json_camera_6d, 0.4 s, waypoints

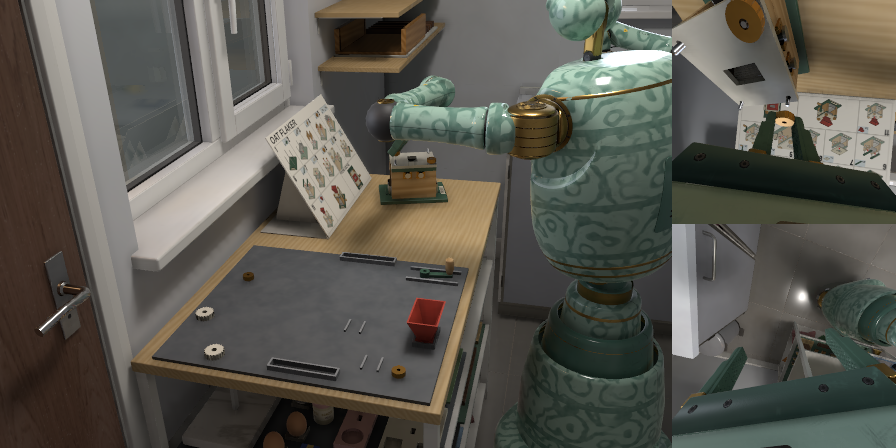R 764 -365 2006, 4 90 43, 21 41 -89, 110. L 164 -205 1855, -45 63 63, -51 39 -77, 23. Base. Camera 772, -5 -90 -43
{"right": {"position": [0.764, -0.365, 2.006], "rotation": [0.977, -0.128, 0.170, 0.208, 0.411, -0.888], "gripper": 0.110}, "left": {"position": [0.164, -0.205, 1.855], "rotation": [0.732, 0.666, -0.147, -0.510, 0.392, -0.765], "gripper": 0.023}, "base": [0.000, 0.000, 0.000]}

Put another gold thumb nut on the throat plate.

{"right": {"position": [0.764, -0.366, 2.005], "rotation": [0.976, -0.133, 0.173, 0.213, 0.412, -0.886], "gripper": 0.110}, "left": {"position": [0.163, -0.204, 1.856], "rotation": [0.730, 0.668, -0.145, -0.512, 0.394, -0.763], "gripper": 0.000}, "base": [0.000, 0.000, 0.000]}
